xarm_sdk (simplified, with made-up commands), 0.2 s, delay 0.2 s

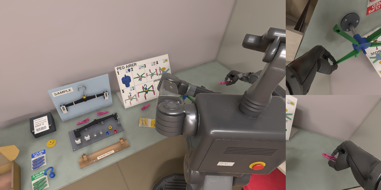R 574 -243 982, 23 27 -94, 95 12 27, 8, tips 16 30 124, 16 62 126, 7 44 67, -10 42 59, -22 41 54. L 507 -63 973, 97 23 5, -11 24 96, 0, tips 16 -36 124, 16 -56 125, 7 -45 63, -10 -43 56, -22 -42 51. Base. Camera -364 306 1709, 73 2 -68, 4 -100 1
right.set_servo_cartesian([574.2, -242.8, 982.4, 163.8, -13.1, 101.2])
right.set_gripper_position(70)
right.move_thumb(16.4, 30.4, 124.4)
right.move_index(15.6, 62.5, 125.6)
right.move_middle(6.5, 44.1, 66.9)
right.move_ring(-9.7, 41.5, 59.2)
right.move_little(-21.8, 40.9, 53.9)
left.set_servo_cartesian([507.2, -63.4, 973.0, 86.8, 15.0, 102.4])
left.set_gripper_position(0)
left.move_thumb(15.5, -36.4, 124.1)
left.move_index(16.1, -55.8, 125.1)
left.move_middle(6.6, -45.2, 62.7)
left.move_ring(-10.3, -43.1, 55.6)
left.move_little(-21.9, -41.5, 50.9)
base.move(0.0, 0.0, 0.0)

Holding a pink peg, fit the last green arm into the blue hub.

right.set_servo_cartesian([574.3, -243.2, 982.3, 163.8, -13.0, 101.2])
right.set_gripper_position(0)
right.move_thumb(16.8, 35.2, 123.4)
right.move_index(15.5, 56.3, 123.6)
right.move_middle(6.4, 44.2, 66.3)
right.move_little(-21.6, 40.8, 54.1)
left.set_servo_cartesian([508.5, -63.3, 970.3, 86.8, 15.0, 102.4])
left.move_thumb(16.9, -50.9, 118.5)
left.move_index(18.9, -41.7, 119.5)
left.move_middle(6.5, -45.2, 62.6)
left.move_ring(-10.6, -43.4, 55.4)
left.move_little(-21.5, -41.5, 50.9)
base.move(0.0, -0.1, 0.0)
